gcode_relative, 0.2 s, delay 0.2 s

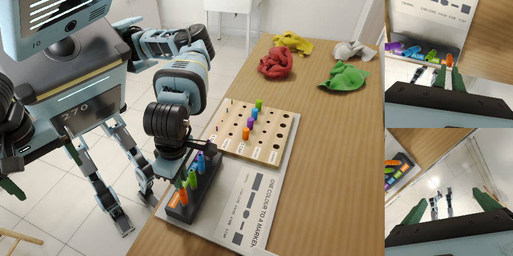R 461 -196 290, 0 0 -100, 0 -100 0, 110. L 589 35 168, 1 1 -100, 41 -91 -1, 14. Base. Camera 910 -143 702, -58 42 -70, 66 75 -9

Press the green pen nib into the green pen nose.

T2 G91 G1 X-17.7 Y34.8 Z0.1
